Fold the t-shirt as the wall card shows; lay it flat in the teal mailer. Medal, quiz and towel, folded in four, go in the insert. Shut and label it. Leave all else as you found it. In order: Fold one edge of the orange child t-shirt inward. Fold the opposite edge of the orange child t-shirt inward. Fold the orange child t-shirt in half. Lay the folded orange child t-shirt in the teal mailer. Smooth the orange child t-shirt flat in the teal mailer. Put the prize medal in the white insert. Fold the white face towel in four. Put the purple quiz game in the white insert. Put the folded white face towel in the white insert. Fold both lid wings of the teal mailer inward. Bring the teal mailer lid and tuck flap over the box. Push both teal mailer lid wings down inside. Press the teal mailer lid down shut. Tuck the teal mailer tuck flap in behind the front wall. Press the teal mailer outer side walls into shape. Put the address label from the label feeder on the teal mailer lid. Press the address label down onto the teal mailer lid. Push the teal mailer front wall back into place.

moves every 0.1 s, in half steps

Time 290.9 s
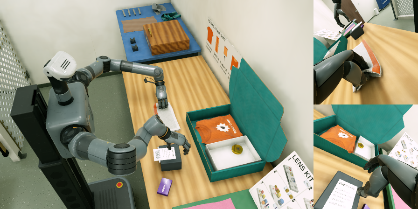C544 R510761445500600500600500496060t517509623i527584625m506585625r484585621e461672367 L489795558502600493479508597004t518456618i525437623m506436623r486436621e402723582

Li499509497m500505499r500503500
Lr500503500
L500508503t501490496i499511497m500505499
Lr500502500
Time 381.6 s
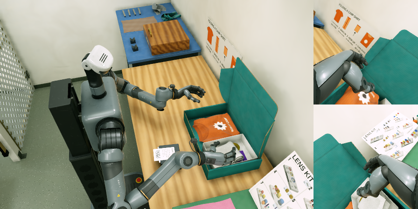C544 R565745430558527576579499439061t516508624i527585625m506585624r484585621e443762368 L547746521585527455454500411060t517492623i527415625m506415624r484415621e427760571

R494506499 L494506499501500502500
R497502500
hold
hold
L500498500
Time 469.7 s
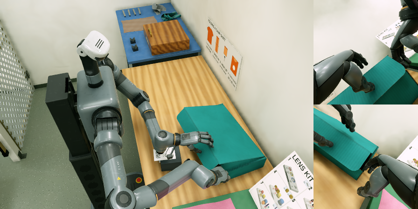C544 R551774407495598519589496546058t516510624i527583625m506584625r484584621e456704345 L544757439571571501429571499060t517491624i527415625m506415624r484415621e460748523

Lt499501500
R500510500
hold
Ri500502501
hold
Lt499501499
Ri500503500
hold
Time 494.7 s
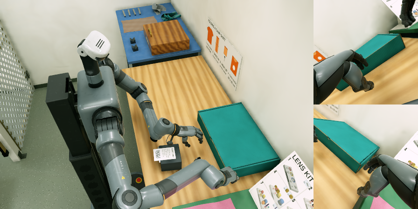C544 R560770404494598519589497546058t516510624i527584625m506584625r484584621e461705347 L534777463535594500408534482051t517487623i527420625m506420625r484419621e456748541

hold
hold
hold
L496498512498502501500
R500502500500502497500 L494498526497502502500t500501500m500499500
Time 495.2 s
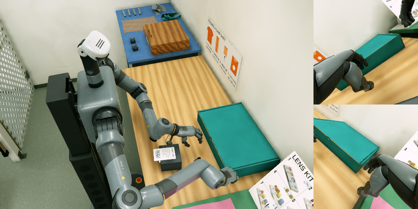C544 R560770404494598519589497546058t516510624i527584625m506584625r484584621e461705347 L533777464534594500407534483051t517487623i527420625m506420625r484419621e456748542

R500504503503504493500 L490500544498504504500
R501506504504504492500 L488500560496506505500i500499500m500499500r500499500e475488562
R502508503504504492500 L489498574495506506500t500501500e470480575
R502510503503504493500 L487498582495506506500t500501500i500498500m500499500r500498500e461476579
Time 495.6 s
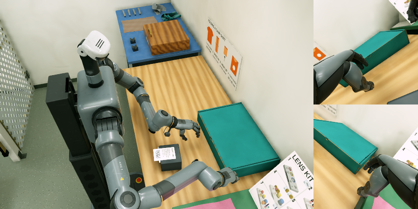C544 R560772404500598521590491543058t516510624i527584625m506584625r484584621e459707347 L531777476531595496406530485052t517487624i527419625m506419625r484419621e450745555

R503512505503504493500 L487500582495508506500t500501500r500499500e457474577
R505512504503502493500 L489500584496508508500t500501500m500499500r500499500e454468574
R507512503502502496500 L489500584496506508500t500501500m500499500e454460570
R508514504 L490502586495506506500t500502500i500499500m500499500r500499500e453452568
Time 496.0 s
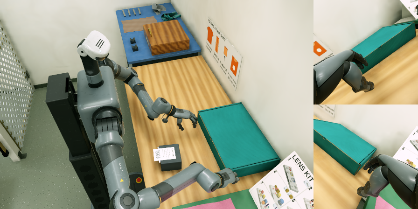C544 R562774405504597523590486541058t516510624i527584625m506584625r484584621e458710347 L528777495525596491404524490054t517488624i527418625m506418625r484418621e440738572

R509516506 L491506595495508506500t500501500m500499500e448444569
R511514505 L491510602494510509500t500501500i500499500m500499500r500499500e446436565
R513514505 L495512604494510509500t500501500m500499500e452430556
R513518505 L499516599493508507500i500499500m500499500r500499500e461432545
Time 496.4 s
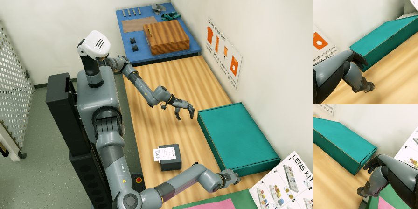C544 R564778406504597523590486541058t516510624i527584625m506584625r484584621e461714349 L526779516519597485402518496056t517490624i527417625m506417625r484417621e429724586

R515518504 L507518586493506507500
R515518504 L514518571495506506500
R515520507 L528516546498504504500
R515520507 L543516526
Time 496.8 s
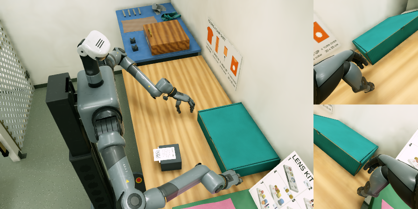C544 R567782408504597523590486541058t516510624i527584625m506584625r484584621e463718352 L529783532514597480401514499057t517490624i527416625m506416625r484416621e426715590

R513518508 L557514511
R511514509 L564512504
R507510507 L552508500
R505506504 L533504498
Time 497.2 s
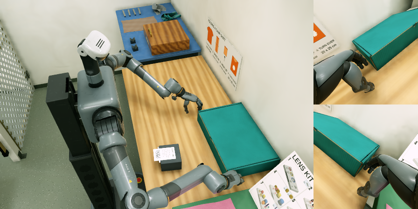C544 R570785409504597523590486541058t516510624i527584625m506584625r484584621e465721354 L540785533513597480401513499058t517490624i527416625m506416625r484416621e435718587

L516500498
R498500501
hold
hold
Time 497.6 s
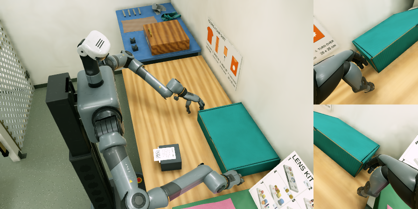C544 R570786410504597523590486541058t516510624i527584625m506584625r484584621e466722354 L543786533513597480401514499058t517490624i527416625m506416625r484416621e437719586

R501500504 L501500494
R499498508 L503500490
R497498507 L501500492
hold
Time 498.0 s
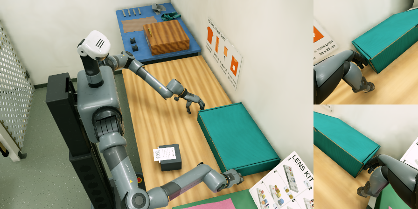C544 R570785411504597523590486541058t516510624i527584625m506584625r484584621e466722355 L544786532514597480401514499058t517490624i527416625m506416625r484416621e438720586

hold
hold
R500500503
R499500506 L500500497
R499500506
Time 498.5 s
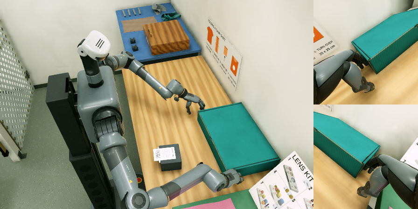C544 R570785411504597523590486541058t516510624i527584625m506584625r484584621e466722355 L544786531514597480401514499058t517490624i527416625m506416625r484416621e438720586

R499500506 L502500496
R499500506 L501500494
R497500507
hold
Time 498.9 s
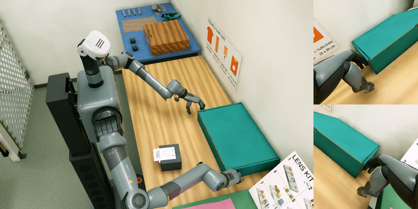C544 R570785411505597523590486540057t516510624i527583625m506584625r484584621e466723355 L544786531514597481401514499057t517490624i527417625m506416625r484416621e438720585

L501500494
Li500498500
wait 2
R497500507i500502500 L498500494
R493500507 L494500492i500497500
R486500505 L489500491
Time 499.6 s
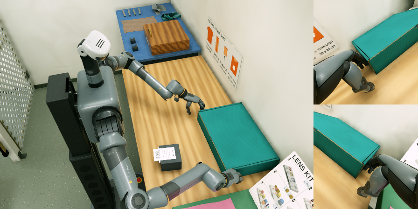C544 R569785411505597523591486540058t516510624i527583625m506584625r484584621e465723355 L544786531514597481401514498057t517490624i527417625m506416625r484416621e438721585

R480500502 L482500488
R474500501 L475500486
R471500501 L471498484
R470500499 L471498484
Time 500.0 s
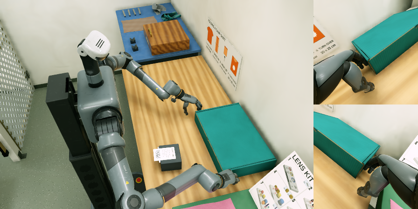C544 R564785410505597523591486540058t516510624i527583625m506584625r484584621e461721353 L538786530514597481401514498057t517490624i527417625m506416625r484416621e434721586

R470500499 L472498485
R470500499 L472498485i500497499
R470500499 L471498484
R470500499i500502501 L472498485
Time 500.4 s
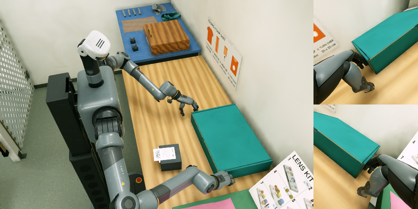C544 R558785409505597523591486540058t516510624i527584625m506584625r484584621e457719350 L533786528514597481401513498058t517490624i527416624m506416625r484416621e430721587

R468500500 L472498485
R470500499i500502500 L472498485
R474500501 L475498486i500497501
R480500502 L481496487
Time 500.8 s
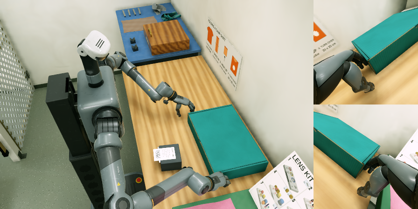C544 R553785407505597523591486540058t516510624i527584625m506584625r484584621e452717348 L527786527514597481401514498058t517490624i527416625m506416625r484416621e426721588

R485500503 L487498489
R491500504 L493498490i500498500
hold
hold
hold
